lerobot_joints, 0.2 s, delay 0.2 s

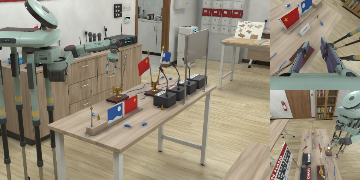R joints -95 102 76 99 30 96 65, 569 172 1009, -4 -71 -71, -98 -11 17, 36. Torso joints 600. Base. Camera 959 -2166 1625, -8 95 -31, 100 9 1
{"j1.pos": -95.4, "j2.pos": 102.0, "j3.pos": 76.0, "j4.pos": 99.0, "j5.pos": 30.3, "j6.pos": 95.9, "j7.pos": 65.5, "grip.pos": 30, "t1.pos": 600.0, "forward.pos": 0.0, "left.pos": 0.0, "turn_left.pos": 0.0}

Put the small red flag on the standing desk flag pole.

{"j1.pos": -76.0, "j2.pos": 111.8, "j3.pos": 75.7, "j4.pos": 104.9, "j5.pos": 47.9, "j6.pos": 95.3, "j7.pos": 60.5, "grip.pos": 30, "t1.pos": 600.6, "forward.pos": 0.0, "left.pos": 0.2, "turn_left.pos": 0.0}
